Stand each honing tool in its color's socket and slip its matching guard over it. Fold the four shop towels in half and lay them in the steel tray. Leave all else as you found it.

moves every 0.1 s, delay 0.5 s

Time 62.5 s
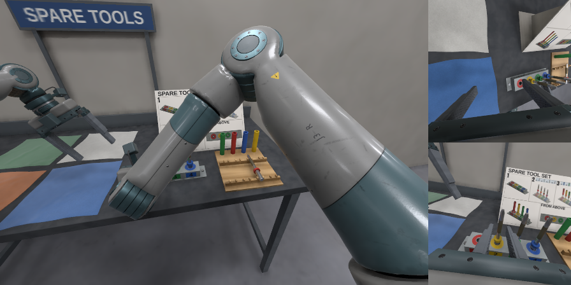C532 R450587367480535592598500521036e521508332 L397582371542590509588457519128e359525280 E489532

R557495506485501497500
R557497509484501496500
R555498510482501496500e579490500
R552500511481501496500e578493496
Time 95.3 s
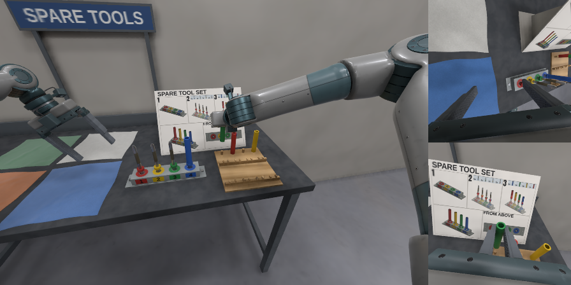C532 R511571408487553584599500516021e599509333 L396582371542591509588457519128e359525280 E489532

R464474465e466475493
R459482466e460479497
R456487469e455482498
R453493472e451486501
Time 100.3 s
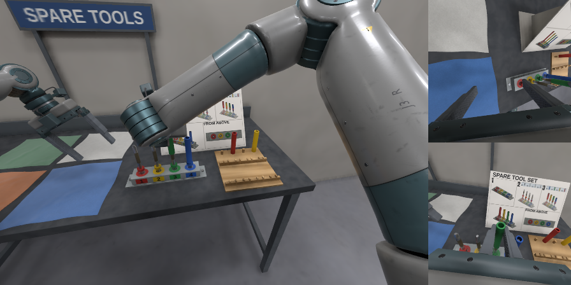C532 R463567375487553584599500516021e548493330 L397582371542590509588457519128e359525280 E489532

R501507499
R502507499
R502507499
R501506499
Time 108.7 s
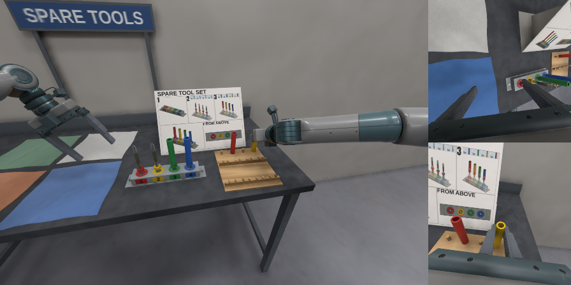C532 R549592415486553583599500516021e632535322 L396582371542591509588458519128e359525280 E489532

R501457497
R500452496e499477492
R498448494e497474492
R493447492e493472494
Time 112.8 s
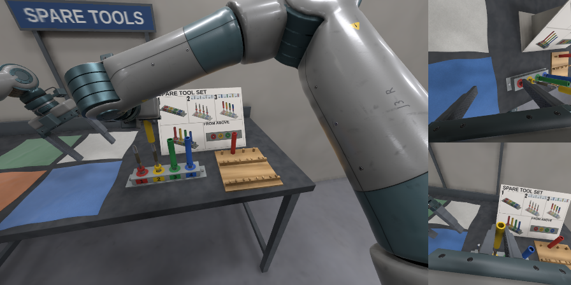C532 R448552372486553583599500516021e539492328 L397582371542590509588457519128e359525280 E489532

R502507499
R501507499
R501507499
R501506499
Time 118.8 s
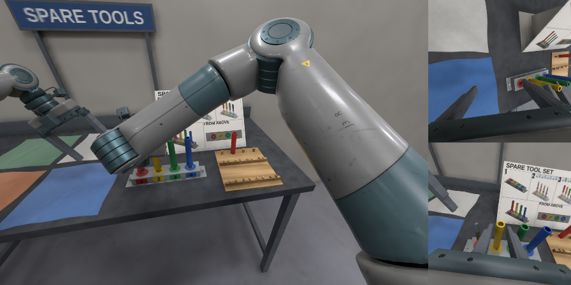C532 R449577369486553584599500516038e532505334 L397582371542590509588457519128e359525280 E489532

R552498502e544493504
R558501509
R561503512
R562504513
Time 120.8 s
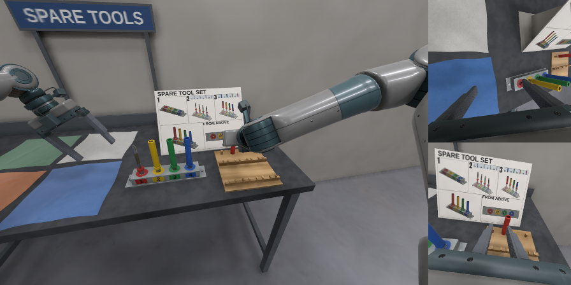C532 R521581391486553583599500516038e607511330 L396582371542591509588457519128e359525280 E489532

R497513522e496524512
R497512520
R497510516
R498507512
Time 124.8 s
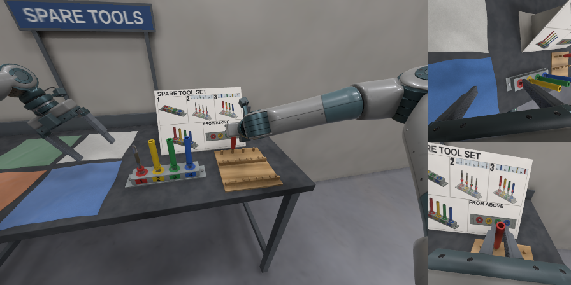C532 R523582411486553583599500516021e611521333 L396582371542591509588457519128e359525280 E489532

R474460477e478472496
R465466473e470472498
R459471469e464472500
R455475468e459473501
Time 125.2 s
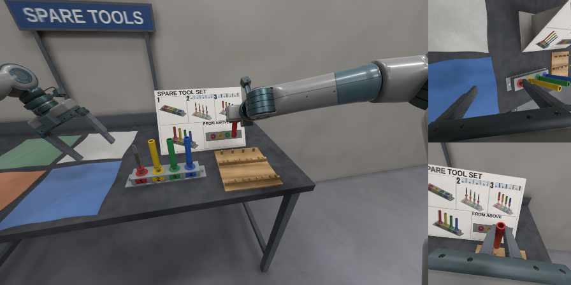C532 R523566409486553583599500516021e611512328 L396582371542591509588457519128e359525280 E489532

R453479468e456475502
R452482470e453478502
R450487473e450481503
R449491475e447484503
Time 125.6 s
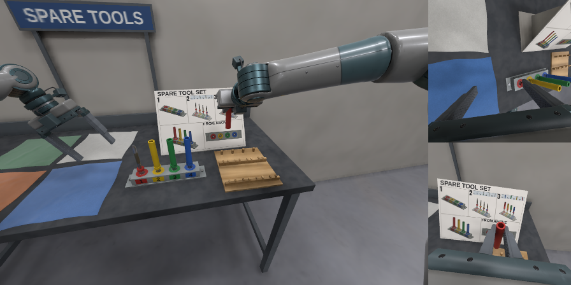C532 R514553402486553583599500516021e606502326 L396582371542591509588458519128e359525280 E489531

R448495478e445488504
R447498479e444491504
R447499480e444494503
R447500481e444496501
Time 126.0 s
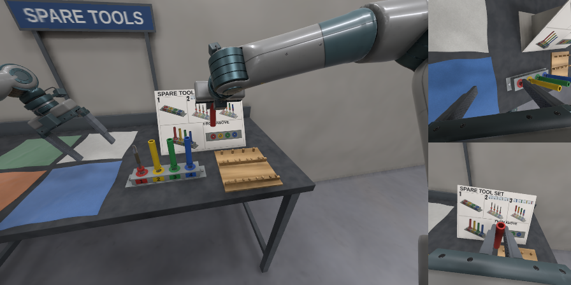C532 R498547392487553583599500516021e592493326 L396582371542591509588457519128e359525280 E489532

R447500481
R447500481
R447500481
R447500481
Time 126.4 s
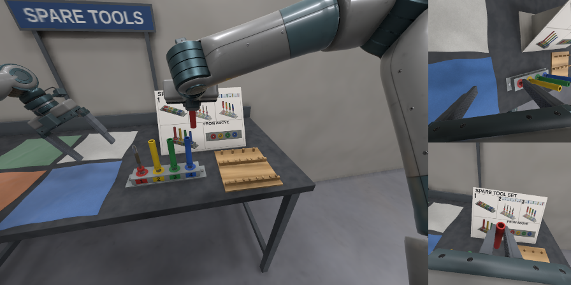C532 R481545385487554583599500516021e574488326 L396582371542591509588457519128e359525280 E489532

R447500481
R448500481
R453502483
R460504485
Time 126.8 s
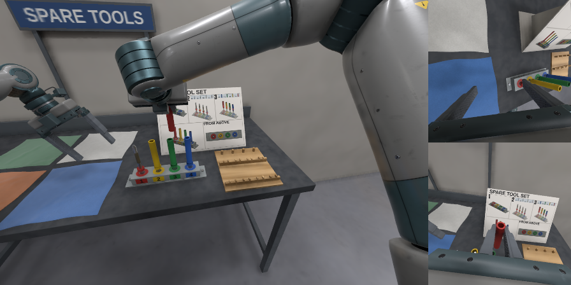C532 R463545379487554583599500516021e556486326 L397582371542591509588457519128e359525280 E489532

R471507489
R480510492
R489511495
R495511497
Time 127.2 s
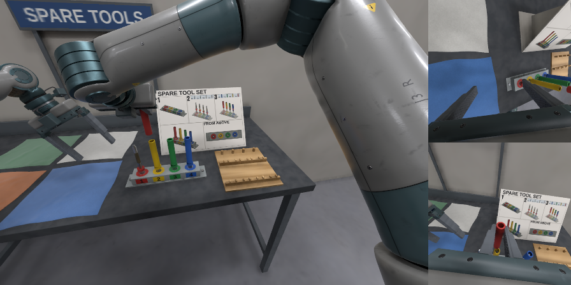C532 R445546373487554583599500516021e538487323 L397582371542591509588457519128e359525280 E489532

R500508498
R501506499
hold
hold
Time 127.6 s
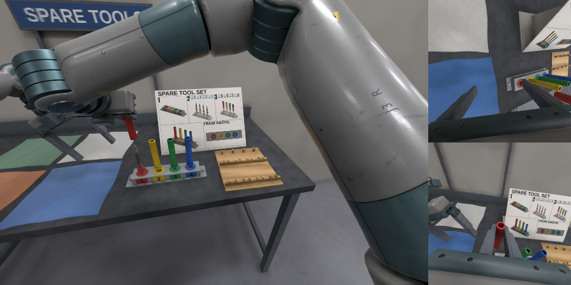C532 R435549370487554583599500516021e527489321 L397582371542590509588457519128e360525280 E489532

hold
hold
R502500499
R502502499
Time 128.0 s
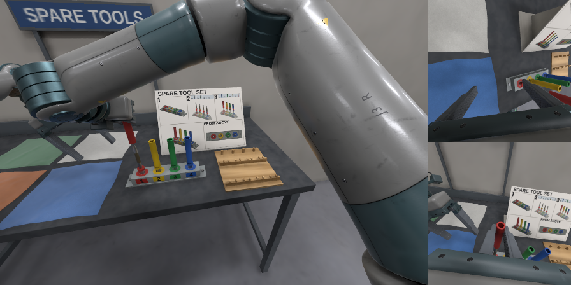C532 R434552369486553583599500516021e524491322 L397582371542591509588457519128e360525280 E489532

R502505499
R501506499
R501506499
R501506499
R501506499
R501507499
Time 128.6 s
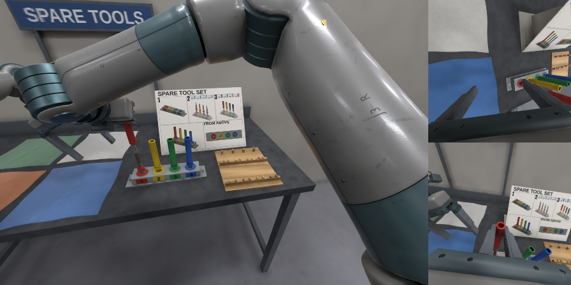C532 R434552369486553583599500516021e524491322 L397582371542590509588457519128e359525280 E489532

R501507499e496502500
R502507499e496502500
R502506498e496503501
R502506498
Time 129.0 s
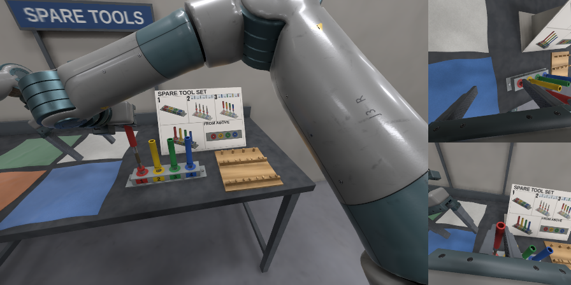C532 R434555369486553583599500516021e524492323 L397582371542590509588457519128e359525280 E489532

R501506499
R501506500
R501506499
R501506499
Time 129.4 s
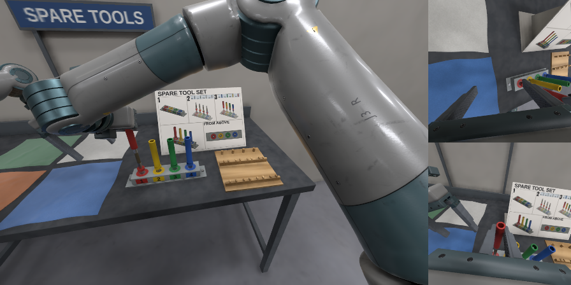C532 R434557369486553583599500516021e523493323 L397582371542590509588457519128e359525280 E489532

R502506499
R502506499
R502507499
R501507499
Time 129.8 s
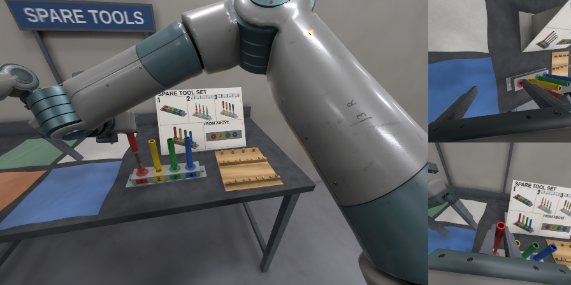C532 R434560369487553583599500516021e522494323 L397582371542590509588457519128e359525280 E489532

R501507499
R501506499
R502506499
R502506499
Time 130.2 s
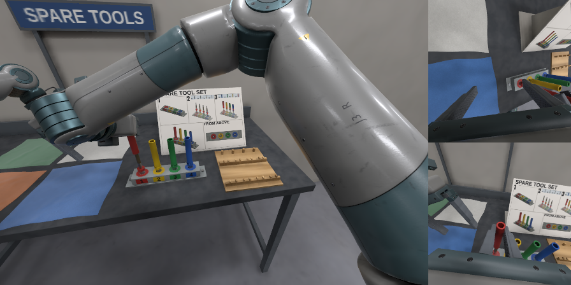C532 R434562369486553583599500516021e522495324 L397582371542590509588457519128e359525280 E489532

R501506499
R501506499
R501506499
R501506499
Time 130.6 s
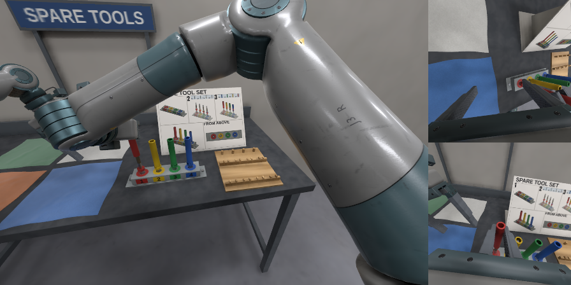C532 R434565369487553583599500516021e521496324 L397582371542590509588457519128e359525280 E489532

R501507499
R501507499
R502507499
R502506499
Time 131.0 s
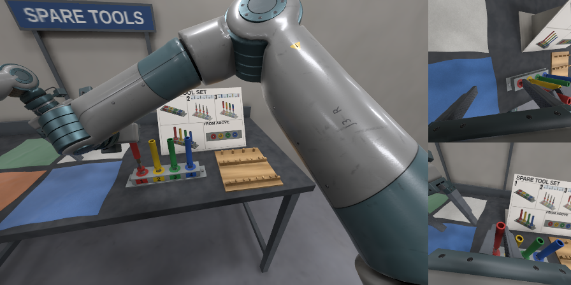C532 R434567369486553583599500516021e521497325 L397582371542590509588457519128e359525280 E489532

R502506499
R501506499
R501506499
R501506499
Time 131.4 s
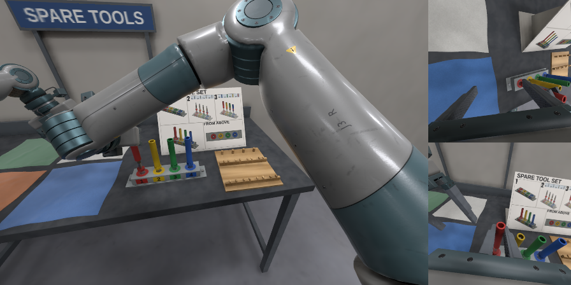C532 R434570369486553583599500516021e520499326 L397582371542590509588457519128e359525280 E489532

R501506499
R501506499
R501507499
R501507499
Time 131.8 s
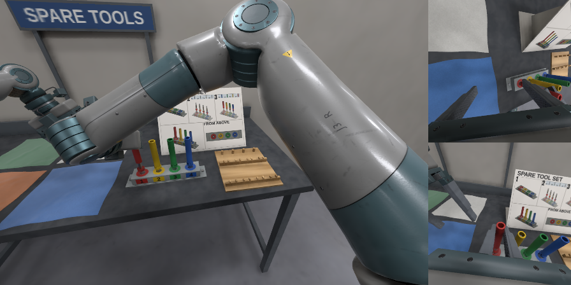C532 R434572369486553583599500516021e519500326 L397582371542590509588457519128e359525280 E489532

R502506499
R502506500
R502506500
R501506499
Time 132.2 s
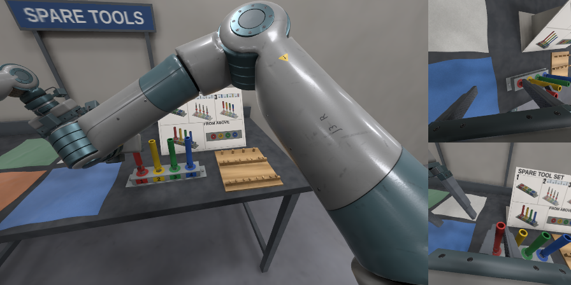C532 R434575369486553583599500516021e518502327 L397582371542590509588457519128e359525280 E489532

R501505499
hold
hold
hold
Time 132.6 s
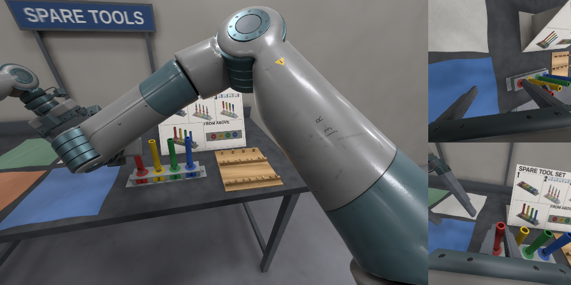C532 R434577369486553583599500516021e518503327 L397582371542590509588457519128e360525280 E489532

hold
R501499499500500500510
R501499499500500500519
hold
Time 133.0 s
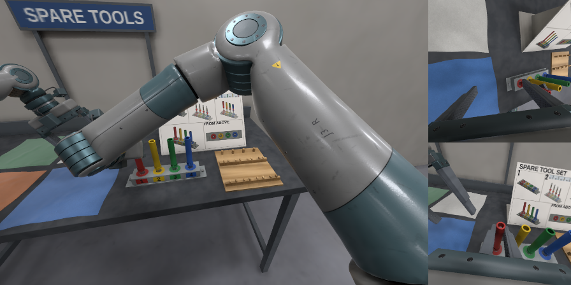C532 R434579369486553584599500516021e517504328 L397582371542590509588457519128e359525280 E489532

hold
hold
hold
R502497496
R503494493500500500503
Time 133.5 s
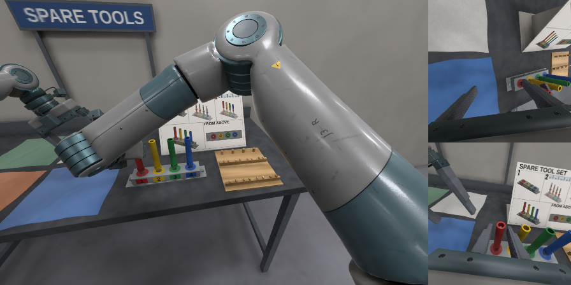C532 R434579369486553584599500516040e517504328 L397582371542590509588457519128e359525280 E489532

R504490486
R505486480
R505480474499500500500
R505476470496500500504
R505473471492500499500
R504472474489500498500
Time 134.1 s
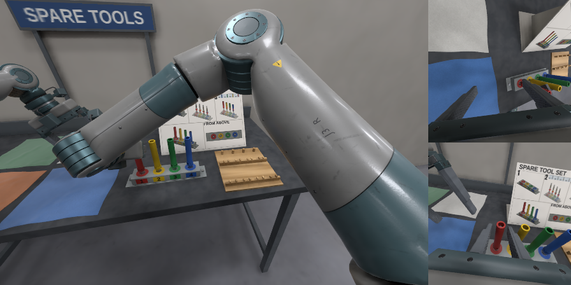C532 R434578368486553583599500516043e517503327 L397582371542590509588457519128e360525280 E489532

R503473480487500498500
R502476485487500498503
R502482490489500498500
R502487493492500499500
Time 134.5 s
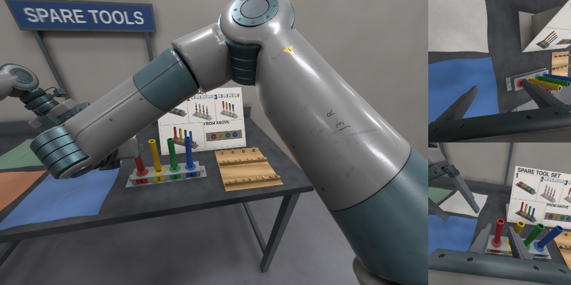C532 R435572360486555582599500516047e518499325 L397582371542590509588457519128e360525280 E489532

R502493496495500499500
hold
R501498499
hold
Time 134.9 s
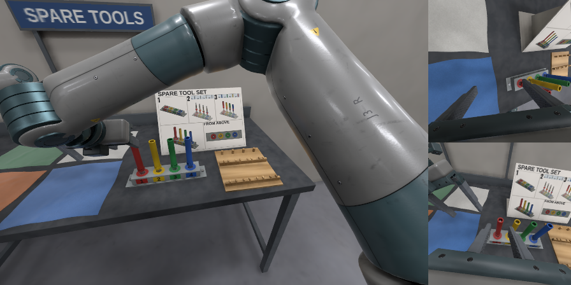C532 R436563353488568573599500516050e524493323 L397582371542590509588457519128e359525280 E489532

hold
B501502500
B502508500
B505516500
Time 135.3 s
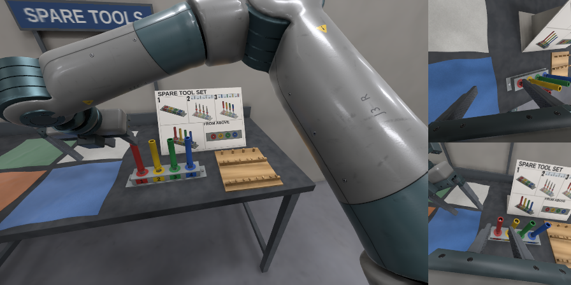C532 R436562352489571570599500516050e525493323 L397582371542590509588457519128e359525280 E489532

B508525500
B511533500
B513540500
B515547500
B516553500
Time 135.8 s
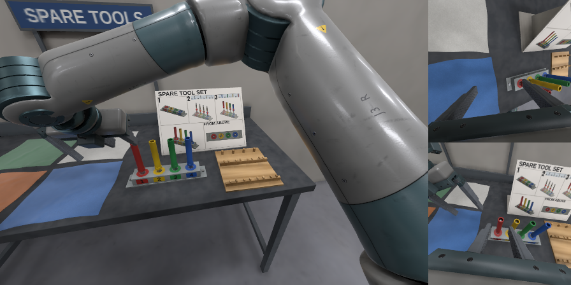C532 R436561352489571570599500516050e524493323 L396582371541591509589458519128e359525280 E488532

B518558499
B520562500
B521565500
B521567500
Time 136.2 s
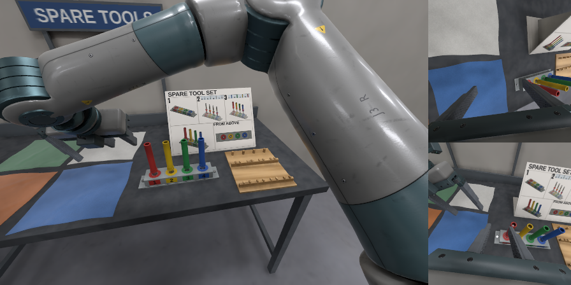C532 R436562352489571570599500516050e524493323 L396582371542591509588458519128e359525280 E488532

B521568499
B521567500
B520566500
B520563500
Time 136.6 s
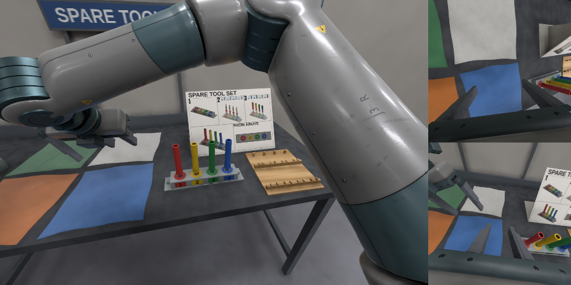C532 R436562352489571570599500516050e524493323 L396582371542591509588457519128e359525280 E488532

B519559499
B517554500
B515549500
B513542500
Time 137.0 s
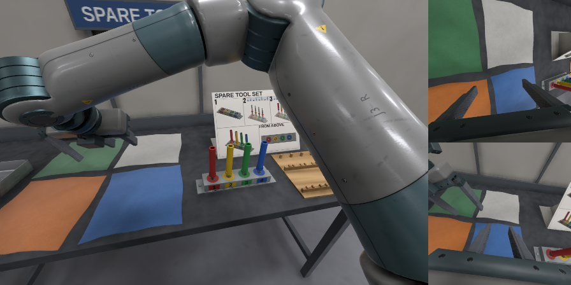C532 R436562352489571570599500516050e525493323 L397582371542590509588457519128e360525280 E489532

B511535500
B509527500
B506518500
B503510500
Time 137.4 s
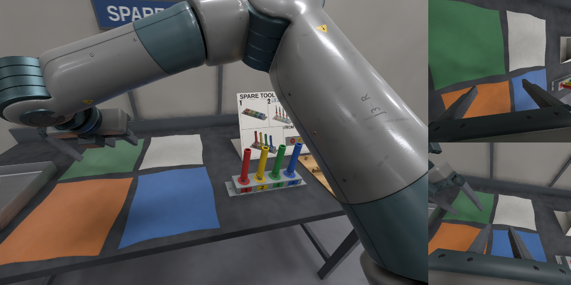C532 R436562352489571570599500516050e525493323 L397582371542590509588457519128e360525280 E489532

hold
hold
hold
hold
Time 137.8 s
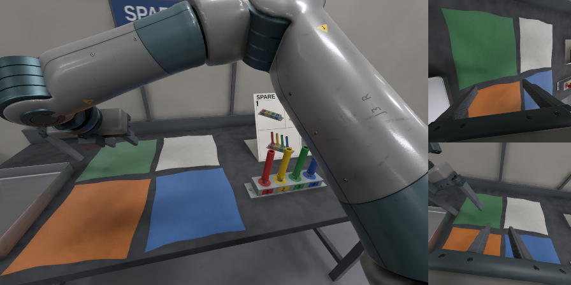C532 R437562352489571570599500516050e526493323 L397582371542590509588457519128e360525280 E489532

hold
R502499499500501500500 L501499498500498500500
R505499499499502500500 L503498498499495501497
R509499499498503501500 L505498496498491502500
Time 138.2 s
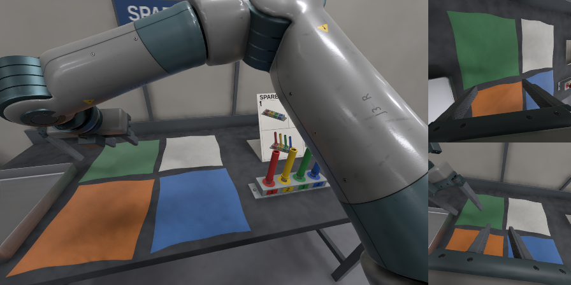C532 R436561352489571570599500516050e525493323 L397582371542591509588457519128e360525280 E489532

R512500499497504501500 L506498495496487503500
R517502499496506501500 L507498494495482504500
R520503498495508501503 L508498493494479505495
R523503498494510502500 L508498492494478505500
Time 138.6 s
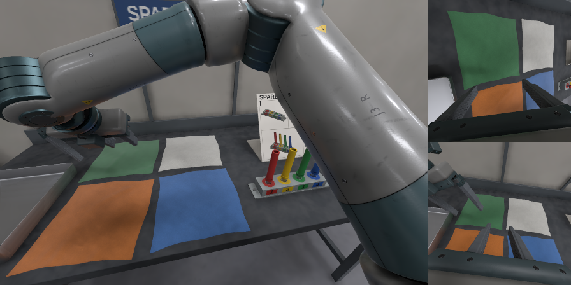C532 R436562352489571570599500516050e525493323 L397582371542590509588457520128e360525280 E489532

R525503498493511502500 L508498491494478505497e505483496
R527503498493511502500 L508498491494478505500
R527504498493511502500 L509498491494477505500
R527504498493511502500 L509498491494477505500
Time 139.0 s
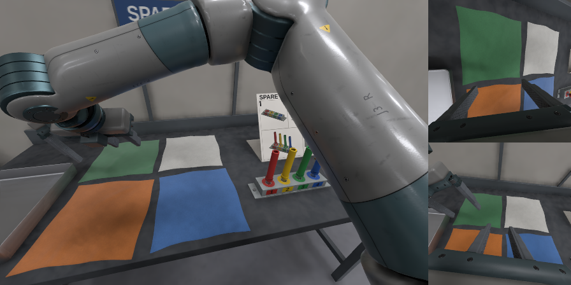C532 R439562352491573568599501512050e526493324 L398582370538592511586461533125e359523278 E489532

R527504498492511502500 L508497491494477505495
R527503498492511501500 L508498491494478505500
R527503498492511501503 L508498491494478505497
R527503497493512502500 L509498491493477505500e510491506
